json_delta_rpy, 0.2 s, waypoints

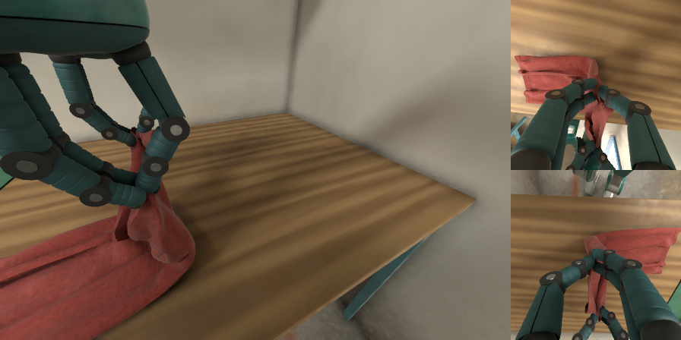R 314 80 170, 0 0 -100, -41 91 0, 0, tips 0 -10 145, 12 1 146, -12 2 146. L 441 141 166, -1 0 -100, 43 -90 0, 0, tips 0 11 146, 12 -7 147, -12 -6 147. Base. Head -6 34. Camera 196 -9 256, 82 -8 -57, -10 -100 0

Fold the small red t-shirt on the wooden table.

{"right": {"position": {"x": -8.5, "y": 15.9, "z": 10.0}, "rotation": {"roll": 1.9, "pitch": 0.7, "yaw": -2.5}, "thumb": {"thumb_x": 0.0, "thumb_y": 25.8, "thumb_z": -15.1}, "index": {"index_x": 0.0, "index_y": -21.5, "index_z": -12.7}, "middle": {"middle_x": 0.0, "middle_y": -20.2, "middle_z": -11.1}}, "left": {"position": {"x": -8.5, "y": 15.9, "z": 10.0}, "rotation": {"roll": 1.7, "pitch": 0.7, "yaw": 1.3}, "thumb": {"thumb_x": 0.0, "thumb_y": -30.5, "thumb_z": -17.7}, "index": {"index_x": 0.0, "index_y": 23.1, "index_z": -12.7}, "middle": {"middle_x": 0.0, "middle_y": 21.5, "middle_z": -12.0}}}
